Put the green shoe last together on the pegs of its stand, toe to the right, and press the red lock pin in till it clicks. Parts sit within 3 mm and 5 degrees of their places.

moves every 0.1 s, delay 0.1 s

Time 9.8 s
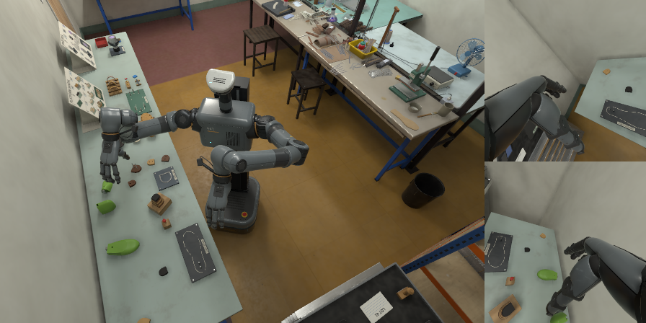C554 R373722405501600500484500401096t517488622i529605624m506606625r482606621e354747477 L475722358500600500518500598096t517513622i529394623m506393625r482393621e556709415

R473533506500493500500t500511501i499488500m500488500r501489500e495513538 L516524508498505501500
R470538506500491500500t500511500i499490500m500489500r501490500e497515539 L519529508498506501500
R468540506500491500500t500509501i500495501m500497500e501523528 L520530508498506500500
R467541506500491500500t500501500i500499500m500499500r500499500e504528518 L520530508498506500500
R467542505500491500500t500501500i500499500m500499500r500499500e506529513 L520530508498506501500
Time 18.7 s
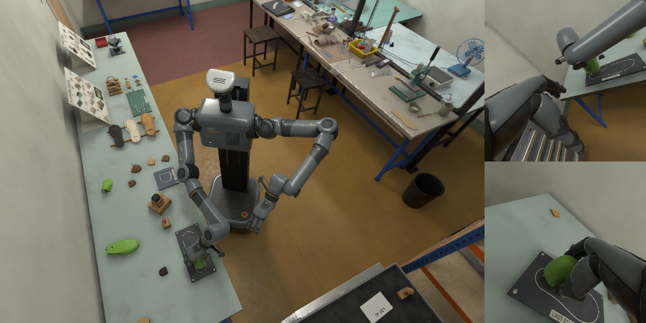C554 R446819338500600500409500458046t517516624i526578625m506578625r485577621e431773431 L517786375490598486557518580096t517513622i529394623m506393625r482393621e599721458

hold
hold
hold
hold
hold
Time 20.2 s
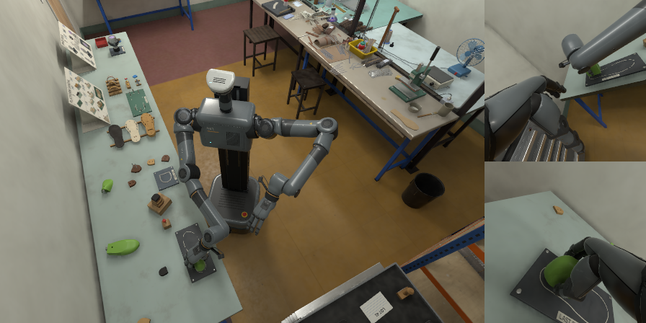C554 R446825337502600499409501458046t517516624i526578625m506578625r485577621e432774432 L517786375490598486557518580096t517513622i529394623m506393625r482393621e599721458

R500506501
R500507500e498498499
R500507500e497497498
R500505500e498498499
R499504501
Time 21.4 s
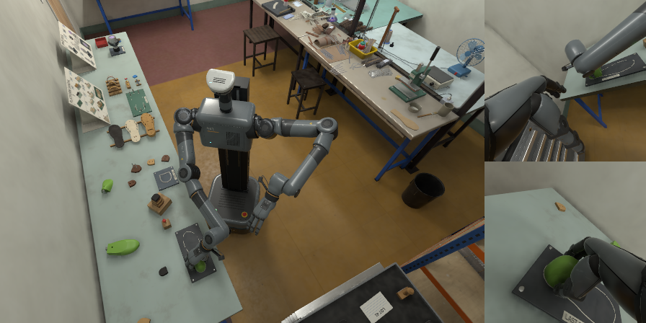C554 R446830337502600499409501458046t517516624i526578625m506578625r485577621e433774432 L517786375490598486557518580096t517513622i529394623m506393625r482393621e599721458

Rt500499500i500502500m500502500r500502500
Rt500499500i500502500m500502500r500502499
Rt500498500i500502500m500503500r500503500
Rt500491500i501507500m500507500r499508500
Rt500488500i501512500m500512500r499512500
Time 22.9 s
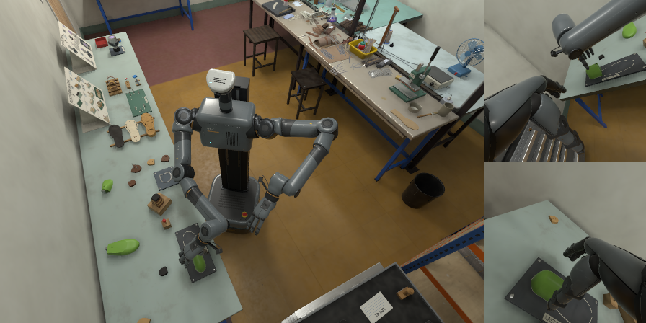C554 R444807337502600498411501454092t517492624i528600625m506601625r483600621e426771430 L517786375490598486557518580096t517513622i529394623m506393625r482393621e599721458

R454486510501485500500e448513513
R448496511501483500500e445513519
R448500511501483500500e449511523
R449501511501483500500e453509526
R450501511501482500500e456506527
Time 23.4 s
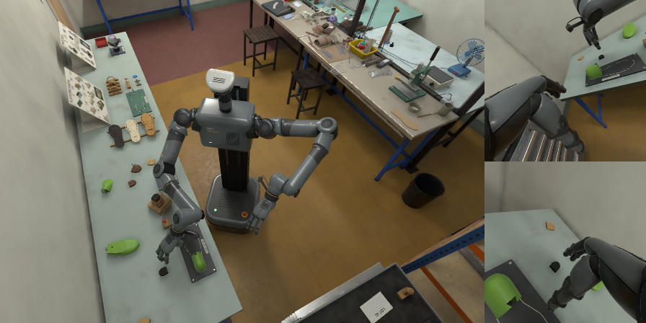C554 R418801343502600500428501430092t517492623i528600625m506601625r483600621e399777438 L517786375490598486557518580096t517513622i529394623m506393625r482393621e599721458

R449500511500482500500e459503529
R448500511500483500500e463500530
R448501511500483500500
R448501511500483500500
R448500511501483500500
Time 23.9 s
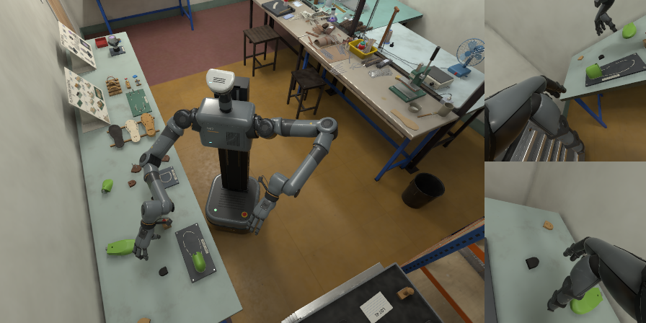C554 R390801349501600500456500410092t517492623i528600625m506601625r483600621e378778454 L517786375490598486557518580096t517513622i529394623m506393625r482393621e599721458

R448500511501483500500
R448501512500483500500
R449503512500483500500
R448507511500483500500
R450510511500483501500
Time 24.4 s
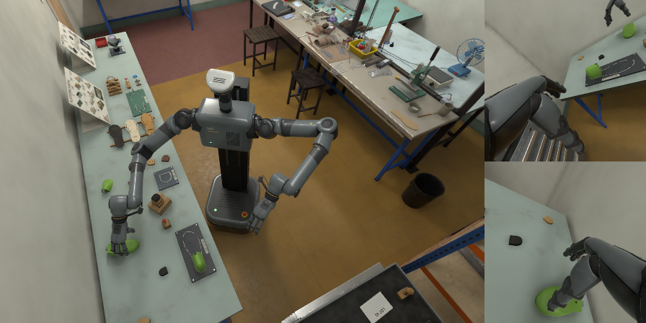C554 R362802355501600501488501401092t517492623i528600625m506601625r483600621e366773467 L517786375490598486557518580096t517513622i529394623m506393625r482393621e599721458

R454511510500484501500
R462510508500487500500
R472507506500491500500
R483505504500494501500
R493502502
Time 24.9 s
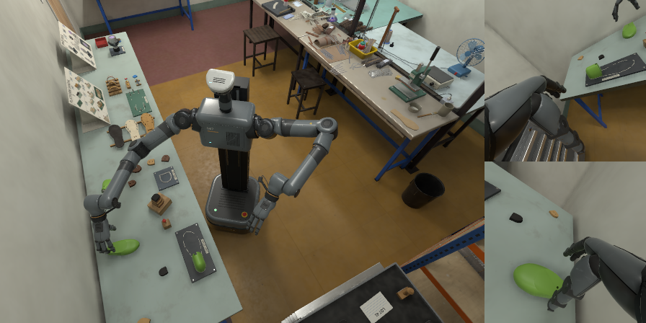C554 R341807360501600500513500401092t517492623i528600625m506601625r483600621e363769468 L517786375490598486557518580096t517513622i529394623m506393625r482393621e599721458

hold
hold
R503506500
R507513499
R511521499
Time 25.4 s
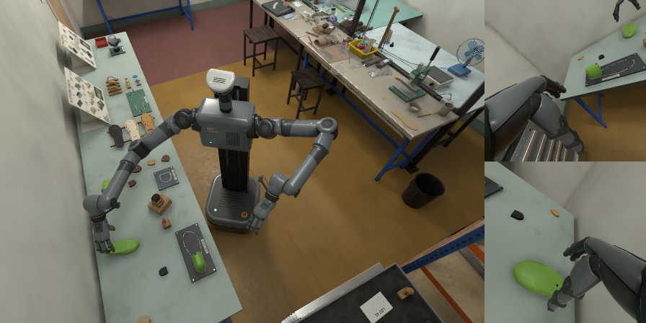C554 R341809360500600500514500401092t517492623i528600625m506601625r483600621e363769468 L517786375490598486557518580096t517513622i529394623m506393625r482393621e599721458

R513528499500501500500
R511535500
R506536500
R502531500
R500523500
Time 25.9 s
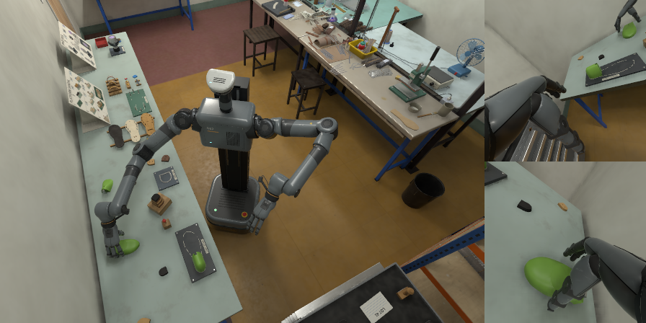C554 R346826359500600500513500401092t517492623i528600625m506601625r483600621e366776468 L517786375490598486557518580096t517513622i529394623m506393625r482393621e599721458

R500516501
R500510501
R501505500
hold
hold
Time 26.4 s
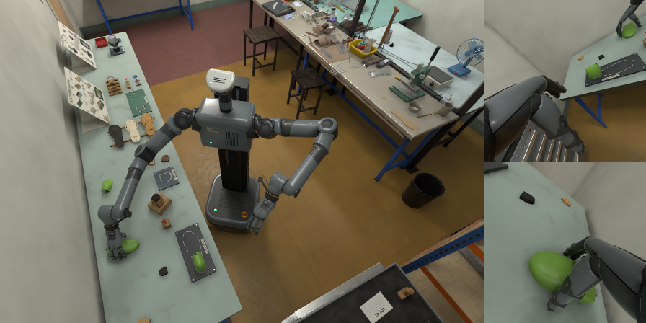C554 R346833359500600500513500401092t517492623i528600625m506601625r483600621e368778467 L517786375490598486557518580096t517513622i529394623m506393625r482393621e599721458

hold
Rt500505500i500496500m500496500r500495500
hold
Rt500505500m500496500r500495500
Rt500504500i500497500m500496500r500495500
Rt500505500m500496500r500495500
Ri500497500m500496500r500495500
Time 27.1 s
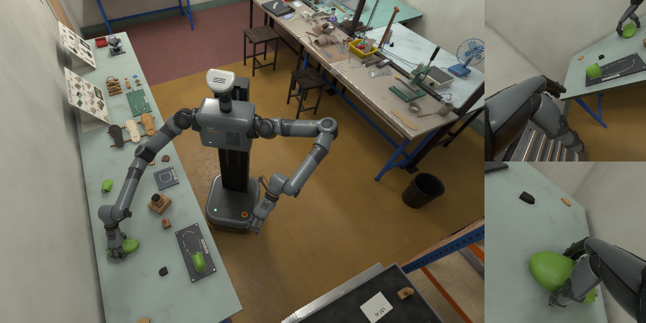C554 R346833359500600500513500401081t517499624i528595625m506596625r483594621e368778467 L517786375490598486557518580096t517513622i529394623m506393625r482393621e599721458

Rt500504500i500502500m500496500r500495500
Rt500504500m500500499r500495500
Rt500513501i500494501m500497500r500498500
Rt501528499i499484501m500493500r500498500
Rt502539495i498478500m500488500r500496500
Rt502538494m500488499r500494500
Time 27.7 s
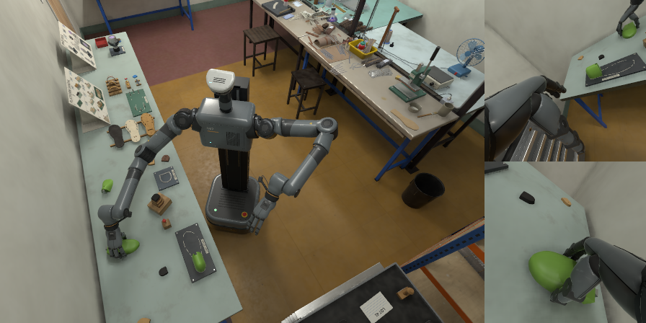C554 R346833359500600500513500401072t517505624i528593626m506593625r484589621e368778467 L517786375490598486557518580096t517513622i529394623m506393625r482393621e599721458

Rm500488499r500493500
hold
Rt503537494
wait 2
R500492500
R500481500
R499467499
R500456500e489484503
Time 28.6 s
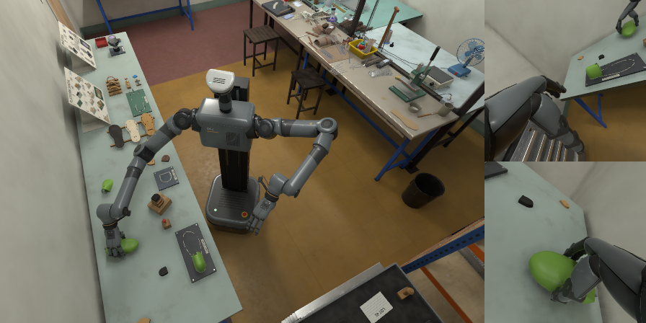C554 R346828359500600500513500401071t517506624i528593626m506593625r484589621e367777468 L517786375490598486557517580096t517513622i529394623m506393625r482393621e599721458

R504449500500498500500e489481502
R509450500500494500500e491481500
R523459501500486500500e495487498
R537470502500477499500
R547484502500472499500
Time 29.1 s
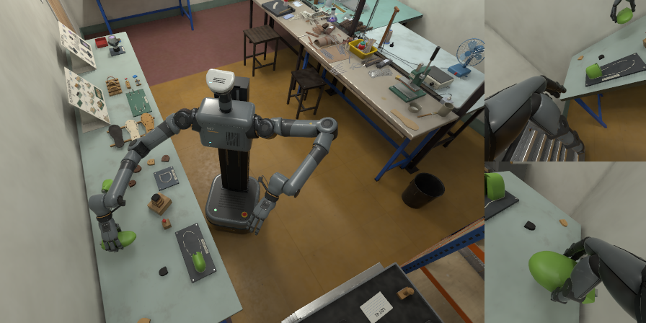C554 R353804360500600500528500404070t517506624i528593626m506593625r484589621e363769469 L517786375490598486557518580096t517513622i529394623m506393625r482393621e599721458

R552494502501469500500
R554499502501467500500
R553500502500467499500
R553500502500468499500
R554499503501468499500
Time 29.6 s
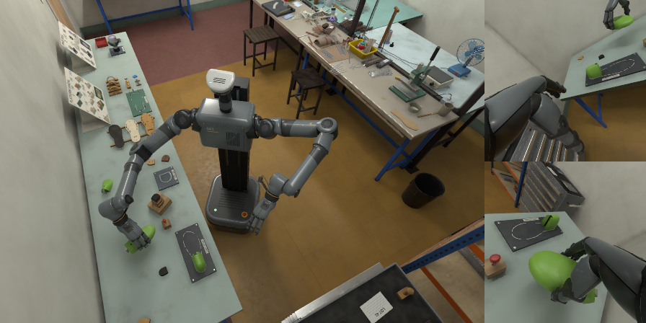C554 R381801361500600500577500437070t517506624i528593626m506593625r484589621e366769462 L517786375490598486557517580096t517513622i529394623m506393625r482393621e599721458

R554499503501467500500
R554499502500467500500
R554499502500468499500
R553499503500468499500
R552499503500468500500
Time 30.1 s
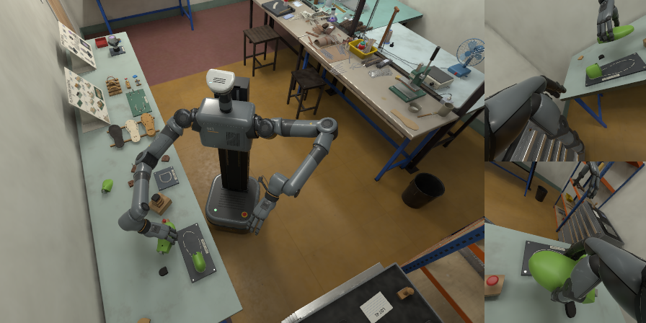C554 R410801362500600500600500494070t517506624i528593626m506593625r484589621e377769448 L517786375490598486557517580096t517513622i529394623m506393625r482393621e599721458

R551501503500469500500
R543510502501474500500
R533518502500481500500
R518519501500490500500
R504516501500497500500
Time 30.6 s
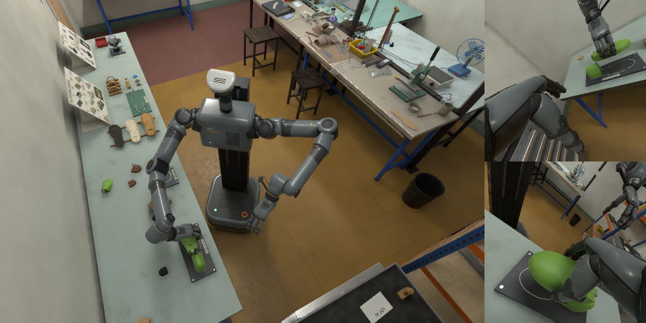C554 R434807363500600500591500541070t517506624i528593626m506593625r484589621e394767435 L517786375490598486557518580096t517513622i529394623m506393625r482393621e599721458

R499509501
hold
hold
hold
Rt504537494r500494500
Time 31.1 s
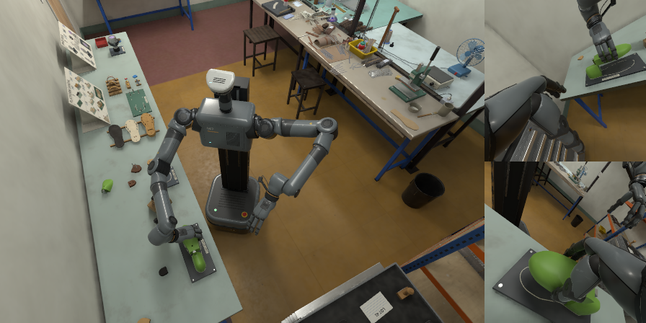C554 R434811363500600500591500542071t517506624i528593626m506593625r484589621e395768435 L517786375490598486557518580096t517513622i529394623m506393625r482393621e599721458

hold
R499499501499499500500
R499500501498499501500
R499500501499499501500
R499499500499499500500
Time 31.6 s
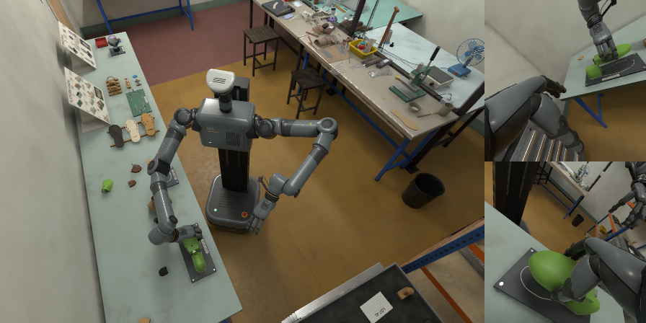C554 R433811363499600499590501543071t518506624i528593626m506593625r484589621e395768436 L517786375490598486557518580096t517513622i529394623m506393625r482393621e599721458

R500500500
R500501500
R500502501
R500502500
R500503500
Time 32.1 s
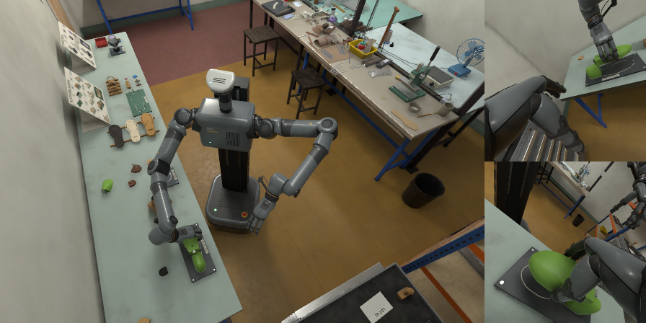C554 R433812363499600498590501543071t518506624i528593626m506593625r484589621e395769436 L517786375490598486557518580096t517513622i529394623m506393625r482393621e599721458

R500504500
hold
R500500500
hold
hold
hold
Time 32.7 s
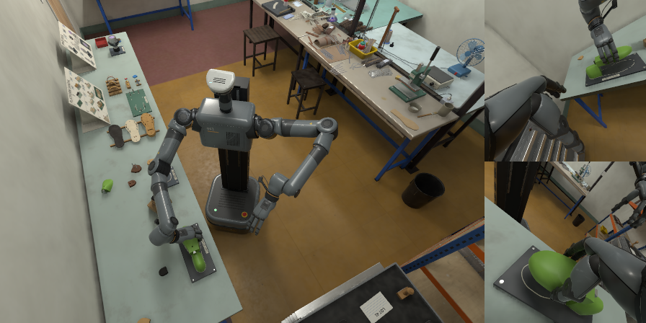C554 R433814363499600498590501544071t518506624i528593626m506593625r484589621e395769436 L517786375490598486557518580096t517513622i529394623m506393625r482393621e599721458

R500501500
R499504500500499500500t501537494i499479500m500488499r500494500
R499507500
R499509500500499501500
R500512500500499501500
R500513500
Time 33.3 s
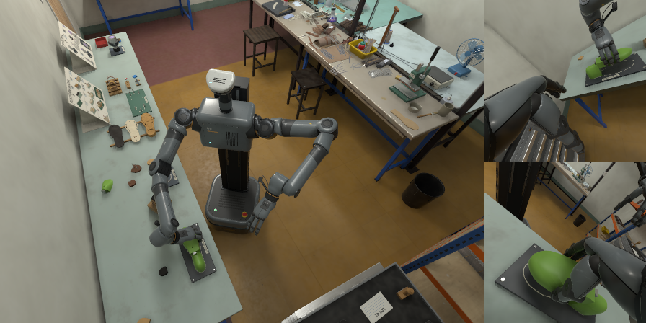C554 R433817363499600498589502545070t517506624i528593626m506593625r484589621e396770435 L517786375490598486557518580096t517513622i529394623m506393625r482393621e599721458

R500513500
R500513501
R501513501
R501513501
R501512501500501500500e500501500
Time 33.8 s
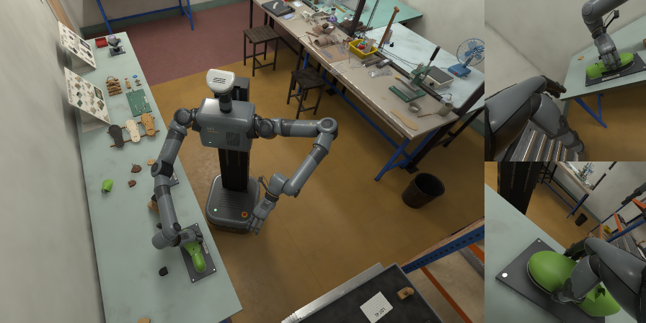C554 R433825363498600498589502545070t517506624i528593626m506593625r484589621e399772435 L517786375490598486557518580096t517513622i529394623m506393625r482393621e599721458

R501510501
R500507500
R500504501499500500500
R500501501
hold
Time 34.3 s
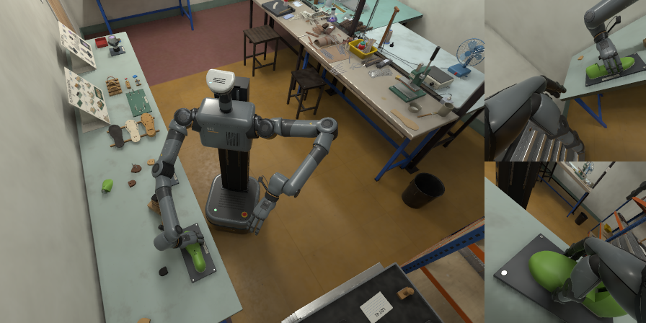C554 R433830363499600498590502544070t517506624i528593626m506593625r484589621e399773436 L517786375490598486557518580096t517513622i529394623m506393625r482393621e599721458

R500501500
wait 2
Rt502528497i499484500m500491500r500495500
Rt501510500i500495500m500497500r500498500
R500500500t500499500i500501500m500501500r500501500
Rt500499500i500501500r500502500
Rt500499500i500502500m500502500r500502500
Rt500499500i500502500m500503500r500503500 L500500500
